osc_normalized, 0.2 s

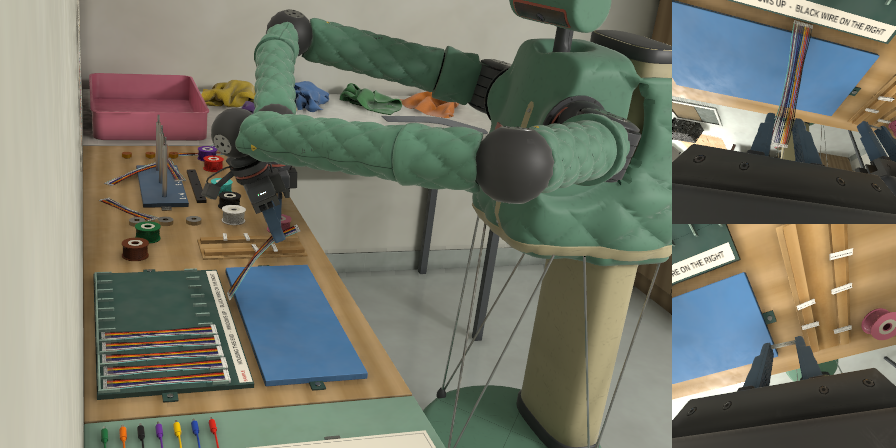R 710 80 880, -5 -1 -100, -6 -100 1, 32. L 747 263 935, -40 0 -92, -1 -100 1, 26. Base. Camera 1077 1688 1545, -28 -89 -37, -96 26 9

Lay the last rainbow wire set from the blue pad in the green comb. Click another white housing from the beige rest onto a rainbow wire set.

[-0.017, 0.254, 0.096, -0.025, -0.459, 0.008, 0.61, 0.117, 0.223, 0.038, -0.005, 0.158, 0.012, 1.00, 0.000, 0.000, 0.000]
